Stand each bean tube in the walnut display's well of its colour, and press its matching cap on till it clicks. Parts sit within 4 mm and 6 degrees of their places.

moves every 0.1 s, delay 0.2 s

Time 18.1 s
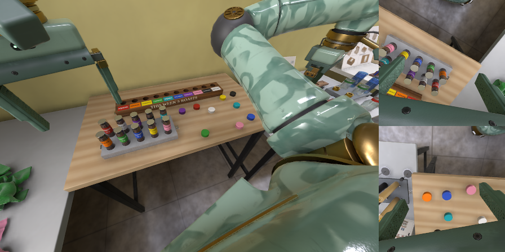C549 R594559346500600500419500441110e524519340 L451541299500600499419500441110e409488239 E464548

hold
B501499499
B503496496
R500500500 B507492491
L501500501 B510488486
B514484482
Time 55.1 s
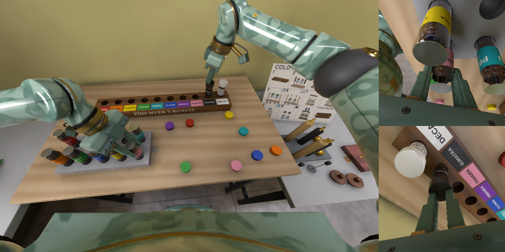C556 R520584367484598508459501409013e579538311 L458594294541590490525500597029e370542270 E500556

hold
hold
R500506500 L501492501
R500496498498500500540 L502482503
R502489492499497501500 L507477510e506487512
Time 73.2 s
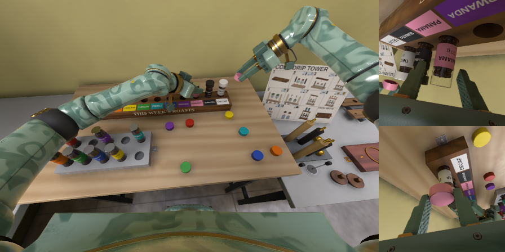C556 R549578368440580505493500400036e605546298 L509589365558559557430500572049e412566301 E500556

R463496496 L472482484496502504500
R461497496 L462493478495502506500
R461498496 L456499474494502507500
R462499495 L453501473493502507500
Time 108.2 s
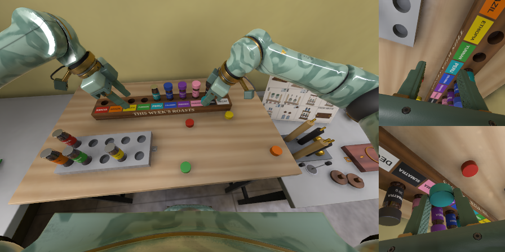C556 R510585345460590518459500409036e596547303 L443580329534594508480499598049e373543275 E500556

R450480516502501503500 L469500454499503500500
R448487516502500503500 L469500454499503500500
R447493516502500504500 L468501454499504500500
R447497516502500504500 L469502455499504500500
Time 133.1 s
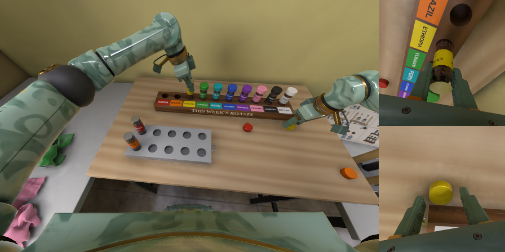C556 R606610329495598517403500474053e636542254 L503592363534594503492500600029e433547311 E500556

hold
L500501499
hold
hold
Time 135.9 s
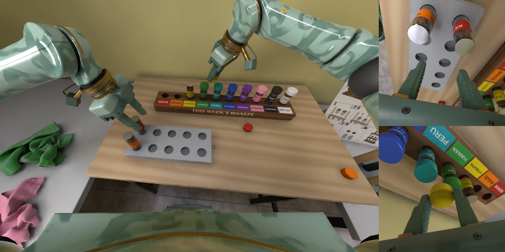C556 R516576362473594521435499424035e588536307 L461580309534594498506499600049e377542281 E500556

R470506499502495501500 L488502484499502500500
R485505499 L495501492
R496502500500499501500 L499500497
L500500499500500500500
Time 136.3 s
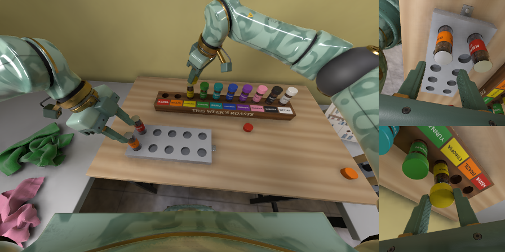C556 R502578362470593522442500419035e578537310 L455581302534594497509500600049e372542273 E500556

hold
R500499499
hold
hold
R501500499
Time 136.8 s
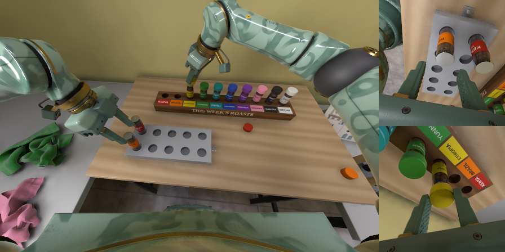C556 R502578362470593521442500418035e578538310 L455581302534594497509500600049e372542273 E500556

hold
hold
hold
R499506500 L499510501
R498512502 L498520501
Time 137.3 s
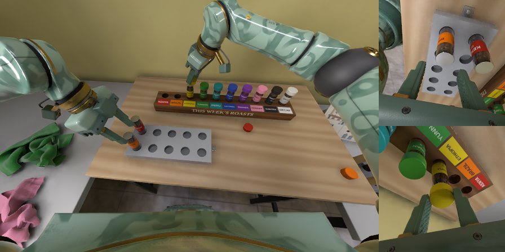C556 R502578362470593521442500418035e579538310 L455581302534594497509500600049e372542273 E500556

R496510503 L498525500
R495504503500500499500 L499524500
R496502502497500495500 L500518500
R499503501494500491500 L500511499500500500470
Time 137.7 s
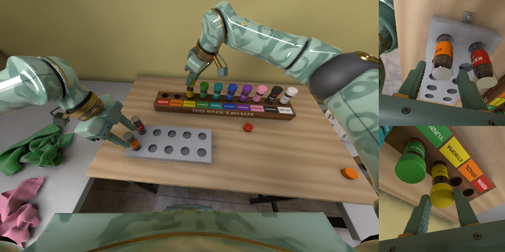C556 R501582363470593521442500418035e577540310 L455591302534594497509500600049e371546271 E500556

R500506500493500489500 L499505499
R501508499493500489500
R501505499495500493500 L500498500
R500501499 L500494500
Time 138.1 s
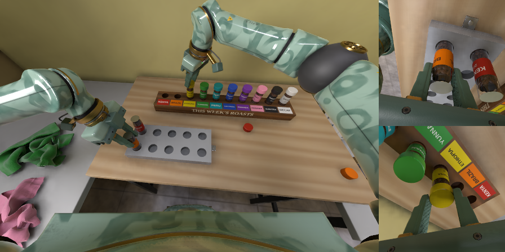C556 R501585364484598512442500418035e566535312 L454594302535594497509500600029e371548271 E500556

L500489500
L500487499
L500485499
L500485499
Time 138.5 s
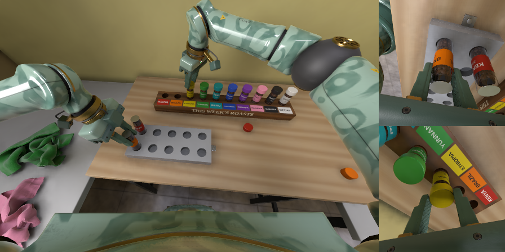C556 R501585364486598510442500418035e565535312 L454590302534594497509500600029e371546271 E500556

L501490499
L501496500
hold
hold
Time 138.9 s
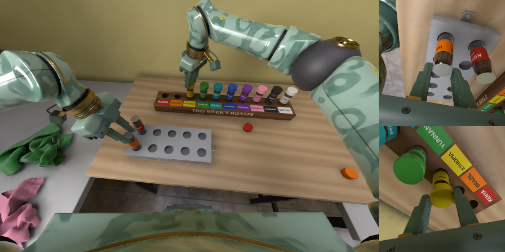C556 R501585364486598510442500418035e565535312 L455586302534594497509500600029e371544272 E500556

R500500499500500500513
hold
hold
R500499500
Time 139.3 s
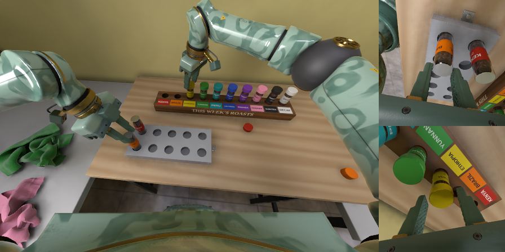C556 R501585363486598510442500418048e565535312 L455586302534594497509500600029e371544272 E500556

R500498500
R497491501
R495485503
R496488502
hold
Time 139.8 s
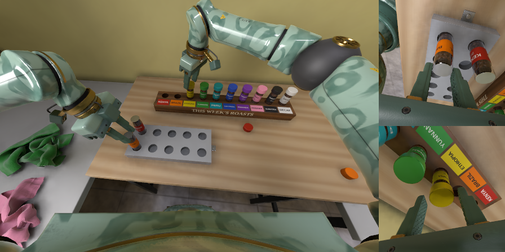C556 R500583364486598510442500418048e563533312 L454586302534594497509500600029e371544272 E500556

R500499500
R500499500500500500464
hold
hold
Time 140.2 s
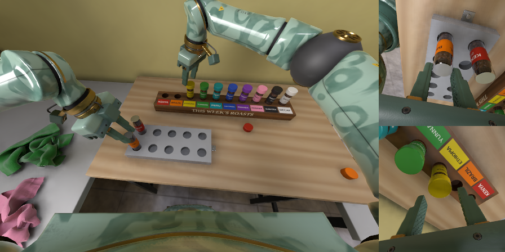C556 R499581364486599510442500418048e562532312 L454586302534594497509500600029e371544272 E500556

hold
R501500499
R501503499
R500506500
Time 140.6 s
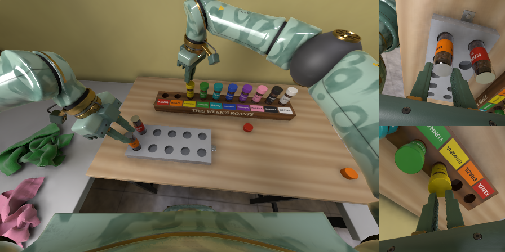C556 R499581364486599510442500418012e562532312 L455586302534594497509500600029e371544272 E500556

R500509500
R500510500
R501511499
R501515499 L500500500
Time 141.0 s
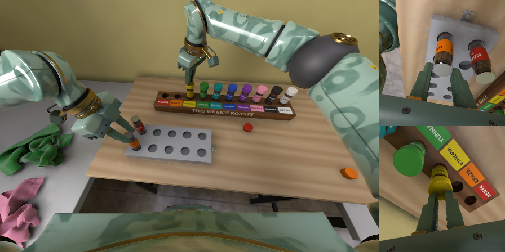C556 R499583365486598510442500418012e562533312 L455586302534594497509500600029e371544272 E500556

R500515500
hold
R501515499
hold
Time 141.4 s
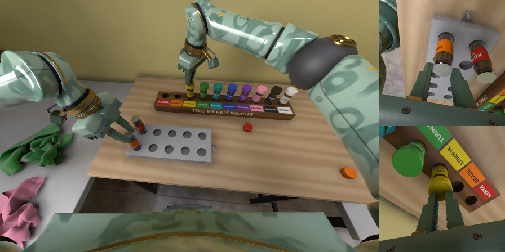C556 R499583365485598511442500418012e562534313 L454586302534594497509500600029e371544272 E500556

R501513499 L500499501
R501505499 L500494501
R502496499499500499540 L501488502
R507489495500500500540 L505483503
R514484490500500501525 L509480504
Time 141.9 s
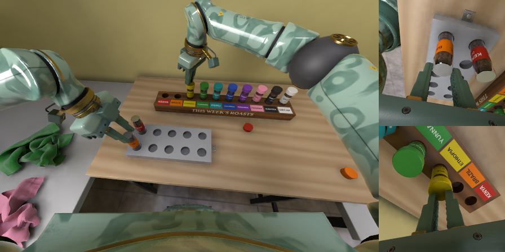C556 R500583364486599510442500418029e563533312 L455584302534594497509500600029e371543272 E500556

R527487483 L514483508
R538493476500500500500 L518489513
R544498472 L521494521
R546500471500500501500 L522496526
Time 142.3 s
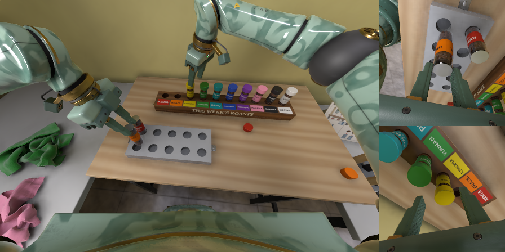C556 R510578358486598511442500418054e577531310 L460577306534594497509500600029e376541279 E500556

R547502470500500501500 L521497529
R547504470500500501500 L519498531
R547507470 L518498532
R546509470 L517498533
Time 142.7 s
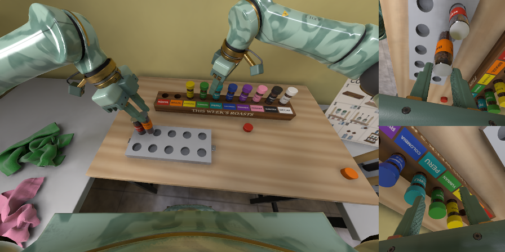C556 R529579346484598512442501419054e600533302 L469576318534594496509501600029e386541291 E500556

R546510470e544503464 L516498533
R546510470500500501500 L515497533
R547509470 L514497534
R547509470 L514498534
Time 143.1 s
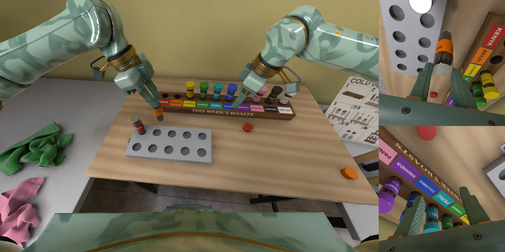C556 R549583333483598513442501419054e619535286 L476575332534594496509501600029e396541299 E500556

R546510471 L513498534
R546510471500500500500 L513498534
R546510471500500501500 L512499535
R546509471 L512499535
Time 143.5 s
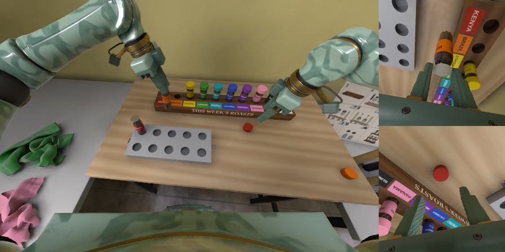C556 R569587321482598513442501419054e632537265 L482575347534594496509501600029e407540305 E500556

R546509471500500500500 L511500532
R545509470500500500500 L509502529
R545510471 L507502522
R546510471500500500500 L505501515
